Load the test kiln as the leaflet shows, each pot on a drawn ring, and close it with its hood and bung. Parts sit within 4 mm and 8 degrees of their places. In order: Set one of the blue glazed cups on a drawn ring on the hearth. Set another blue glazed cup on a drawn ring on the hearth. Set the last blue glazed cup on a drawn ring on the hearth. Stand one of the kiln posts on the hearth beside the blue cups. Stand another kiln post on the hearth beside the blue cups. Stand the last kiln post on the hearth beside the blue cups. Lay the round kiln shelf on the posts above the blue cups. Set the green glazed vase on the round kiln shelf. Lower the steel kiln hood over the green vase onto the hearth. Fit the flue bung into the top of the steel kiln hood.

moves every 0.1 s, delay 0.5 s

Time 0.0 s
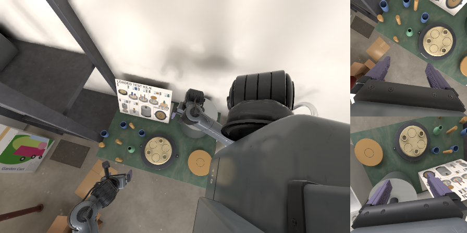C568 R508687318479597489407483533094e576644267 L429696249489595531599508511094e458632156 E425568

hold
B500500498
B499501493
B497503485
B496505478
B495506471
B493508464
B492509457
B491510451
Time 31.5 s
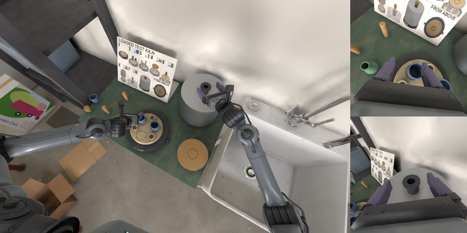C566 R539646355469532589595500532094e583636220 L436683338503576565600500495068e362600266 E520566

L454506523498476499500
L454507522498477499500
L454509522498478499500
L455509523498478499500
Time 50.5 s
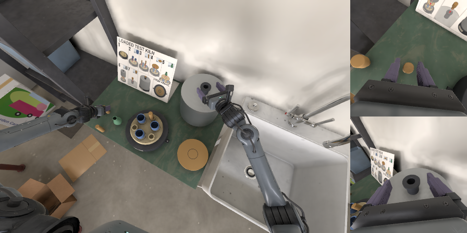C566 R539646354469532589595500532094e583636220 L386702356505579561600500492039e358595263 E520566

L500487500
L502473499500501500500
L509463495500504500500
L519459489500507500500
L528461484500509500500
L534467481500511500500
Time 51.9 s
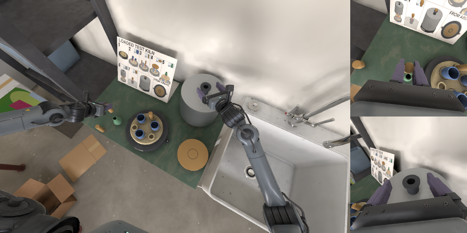C566 R539646354469532589595500532094e583636220 L409673342521579558594501466024e352569261 E520566

L545497472500515499500
L545501472500514499500
L545506473500513500500
L544511474500512500500
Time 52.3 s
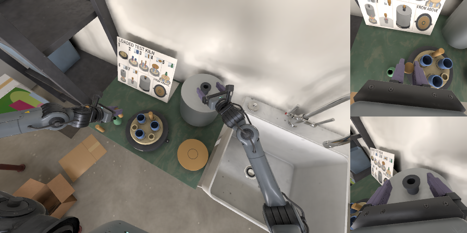C566 R539646355469532589595500532094e583636220 L429667330533579551584500445024e352569261 E520566

L538519476500510500500
L531527480500508500500
L520529487500505500500
L509525494500503500500
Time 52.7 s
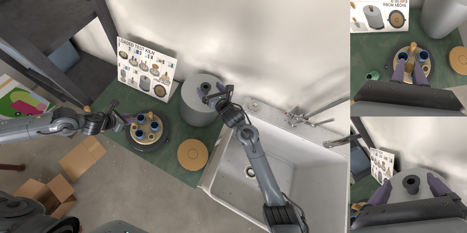C566 R539646354469532589595500532094e583636220 L447666319543579544572500430024e353577262 E520566

L502514498
hold
hold
hold
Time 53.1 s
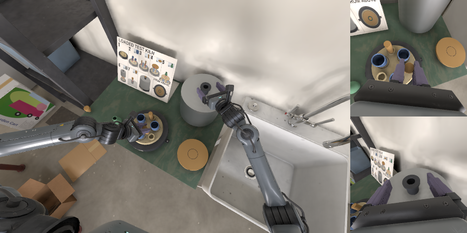C566 R539646354469533589595500532094e583636220 L465676308550579536559500419024e360599264 E520566

L500505500
L500510501
L500511500
L500510500
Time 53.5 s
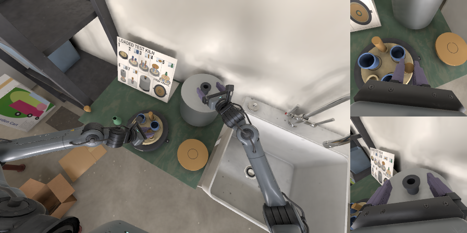C566 R539646354469532589595500532094e583636220 L466681307550579535557500418024e361601263 E520566

L499509500
L500507500
L500504500
hold
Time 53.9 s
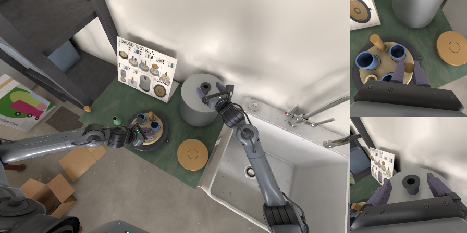C566 R539646354469533589595500532094e583636220 L466685307550579535557500418024e362603263 E520566

hold
L500501500500500500514
hold
hold
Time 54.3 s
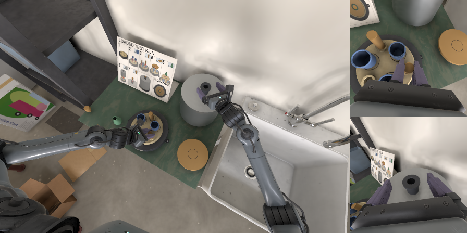C566 R539646354469533589595500532094e583636220 L466688308550579535557500418024e362605262 E520566

hold
L500500500
hold
L497492498
L493480495
L483475494500498500507
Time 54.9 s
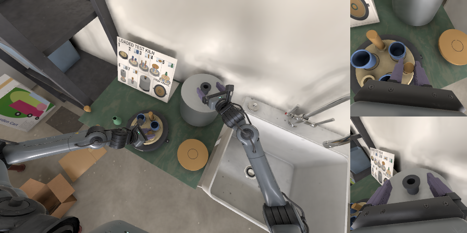C566 R539646354469532589595500532094e583636220 L466688308550579535557500418036e362605262 E520566

L470478495500493500500
L459487498499488500500
L453496503499482500500
L451502508500478500500
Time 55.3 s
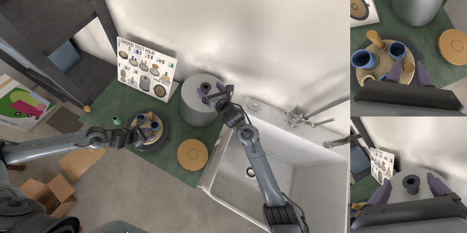C566 R539646354469533589595500532094e583636220 L466687307550579535557500418038e361604262 E520566

L451505511500475501500
L451507511500473501500
L451508511500472500500
L451509511500471500500
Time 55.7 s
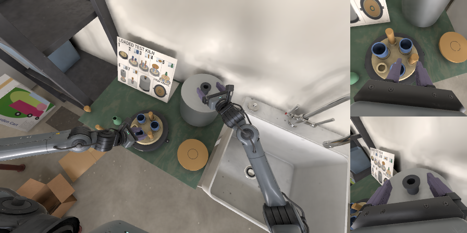C566 R539646354469532589595500532094e583636220 L453678305546579540566500425038e354587261 E520566

L452510510499471501500
L452511510499472501500
L452511510500474500500
L452512509500476500500
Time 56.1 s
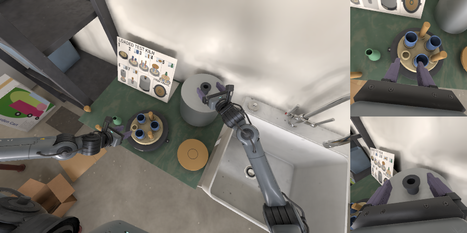C566 R539646354469532589595500532094e583636220 L431680309528580554589500454045e352575260 E520566

L453513508499479501500
L459512507499484500500
L467511506500489500500
L478508503500494501500
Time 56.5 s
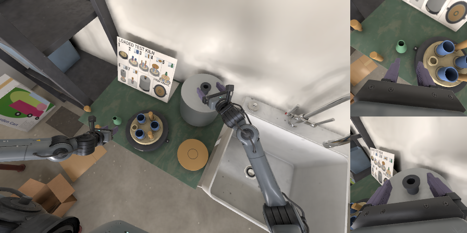C566 R539646354469532589595500532094e583636220 L407685314500580560600500501045e352572260 E520566

L492504501
L499501500
hold
hold
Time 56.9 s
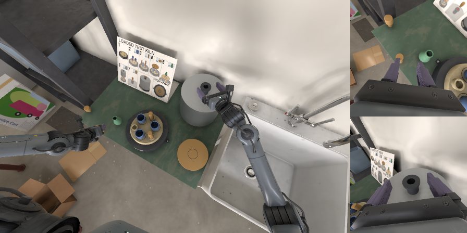C566 R539646354469532589595500532094e583636220 L387690318483581557596500529045e352572260 E520566

L498513506
L497525511
L498525511
L498519509
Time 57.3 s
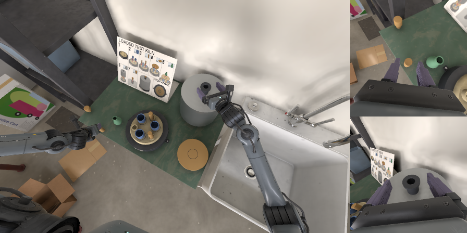C566 R539646354469532589595500532094e583636220 L384692318480580556595500533045e352573260 E520566

L498511505
hold
hold
L500500500500500500469
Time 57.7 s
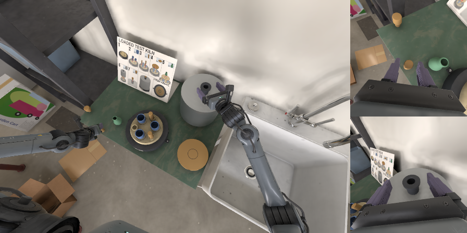C566 R539646354469533589595500532094e583636220 L383699321480581556595500532045e352579259 E520566

hold
hold
hold
hold
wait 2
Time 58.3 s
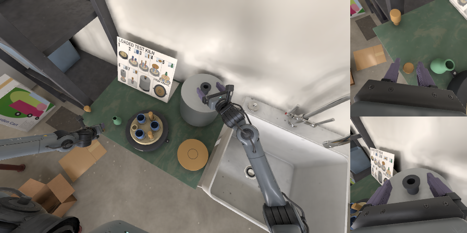C566 R539646354469532589595500532094e583636220 L382703323480580556595500532045e353585258 E520566

hold
L502488500
L506476500500501500500
L518472500500502500500
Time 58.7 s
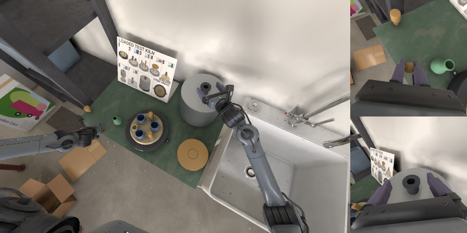C566 R539646354469532589595500532094e583636220 L382703323480580556595500532024e353585258 E520566

L533474500500504500500
L543477500500506500500
L545480500500507500500
L546483500500508500500
L547485499500508499500
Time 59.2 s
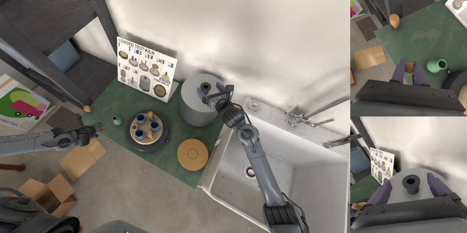C566 R539646355469532589595500532094e583636220 L384696323481580556595501531024e352580259 E520566

L548486499500508499500
L548488499500508500500
L547491500500507500500e513532508
L543495500500505500500e516534509
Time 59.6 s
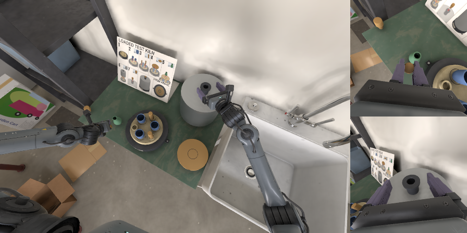C566 R539646354469532589595500532094e583636220 L403686323486580558597501522024e353579260 E520566

L533501500500503500500e515530506
L523507499
L511506499500501500500
hold
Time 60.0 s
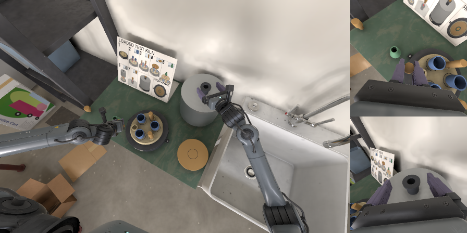C566 R539646354469532589595500532094e583636220 L424680323494581559599500510024e355589261 E520566

hold
hold
L500505500
L500510500
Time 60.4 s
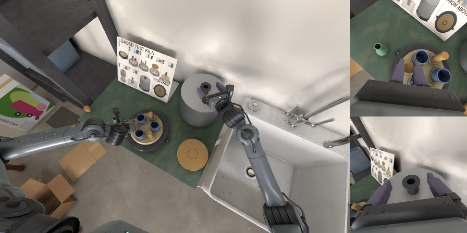C566 R539646354469533589595500532094e583636220 L438682322496581559600500506024e362603264 E520566

L500511500
L500511500
L500509500
L500507500
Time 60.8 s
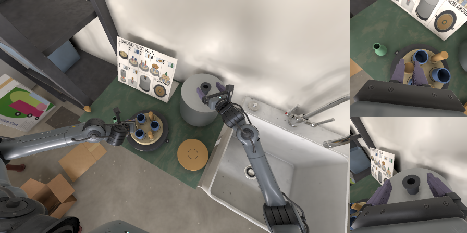C566 R539646354469532589595500532094e583636220 L438682323497581559600500506024e362603264 E520566

L499504500
hold
hold
L500500500
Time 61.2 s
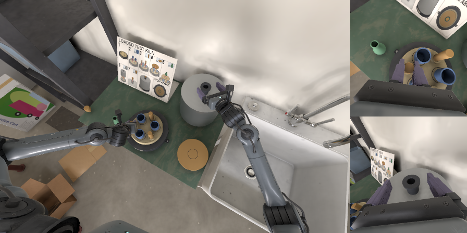C566 R539646354469533589595500532094e583636220 L438687323496581559600500506024e363604264 E520566

L500500500500500500514
hold
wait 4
L500498499
L500485494
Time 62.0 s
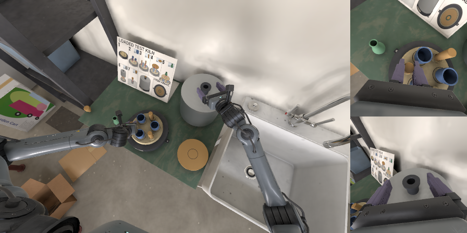C566 R539646354469532589595500532094e583636220 L438688323497580559600500506024e363604264 E520566

L502473489
L505474492503502497500
L507482498506504495500
L506485500508505494500
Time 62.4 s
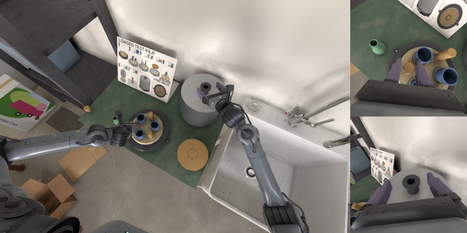C566 R539646354469532589595500532094e583636220 L438688323497581559600500506038e363604264 E520566

L507485500509505493500
L511485499510507490500
L517486499512510485500
L523486497513512481500
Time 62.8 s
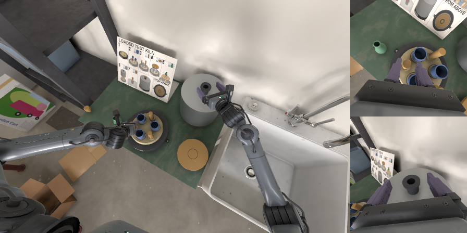C566 R539646354469532589595500532094e583636220 L439679319499579561600498504038e360599264 E520566

L527488493512514478500
L531491488510516475500
L532495484506517474500
L533498480502518474500
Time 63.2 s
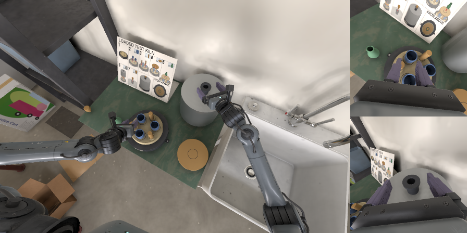C566 R539646354469532589595500532094e584636220 L444672319517568571598483492038e357594261 E520566

L534500477499518475500
L532503475497519475500
L531505473495520476500
L530508471491517479500
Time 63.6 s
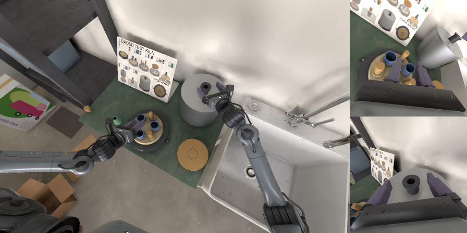C566 R539646354469532589595500532094e583636220 L454668316548547574586459470038e356595259 E520566

L531514468486510483500
L531520465482504487500
L530525463479500490500e519532490
L527528464479499491500
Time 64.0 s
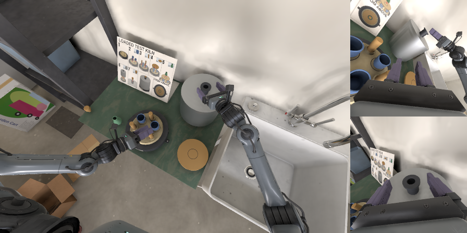C566 R539646354469533589595500532094e583636220 L470668304583519552548428450038e360604258 E520566

L523532467479498491500
L520537469479498492500
L516540474483499494500
L511539481488500496500
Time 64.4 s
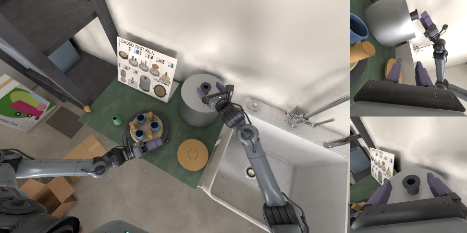C566 R539646354469533589595500532094e584636220 L484675290592507539522409464038e368618255 E520566

L506534490
L502525496499500500500
L500512499
L500503499
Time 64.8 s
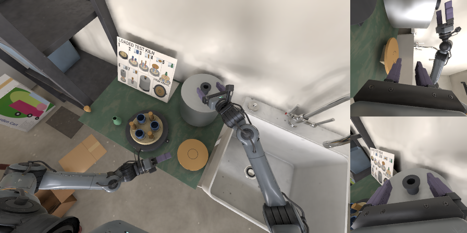C566 R539646354469533589595500532094e583636220 L494691275592506539509401495038e378632246 E520566

L500500500
L500500500
L503500502500500500497
L512500505500500500497
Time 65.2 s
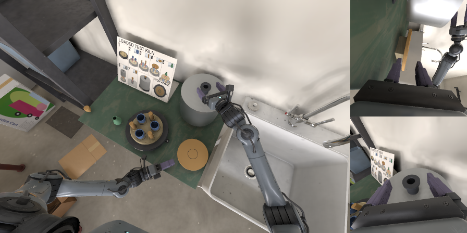C566 R539646354469533589595500532094e583636220 L497703271592507538506400503038e384638242 E520566

L520500508
L523500510
L522500509
L516500507
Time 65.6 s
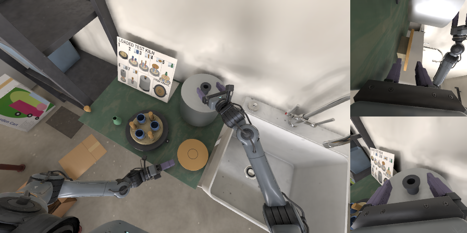C566 R539646354469532589595500532094e583636220 L497704271592507538507400503038e385638242 E520566

L511499505
hold
hold
L500501500500500500465
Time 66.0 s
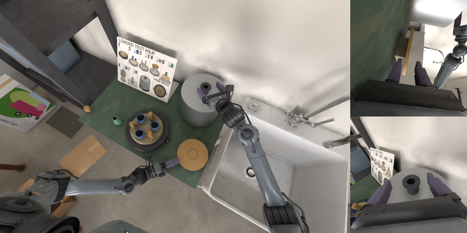C566 R539646354469533589595500532094e583636220 L504704274592507538506400503035e389641243 E520566

hold
L500500500
hold
hold
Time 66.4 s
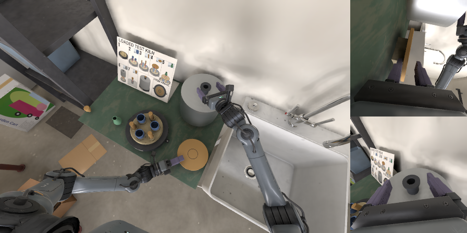C566 R539646354469532589595500532094e583636220 L509704277592507538506400503035e393642244 E520566

hold
hold
hold
hold
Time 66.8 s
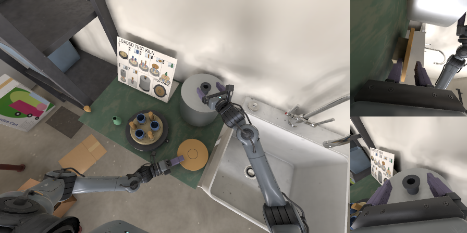C566 R539646354469532589595500532094e583636220 L509704277592507538506400503032e393642244 E520566

hold
L500491500500499499500
L500482501501498498500
L500474502502497495500
L500470501503497494500
L501472500503498494500
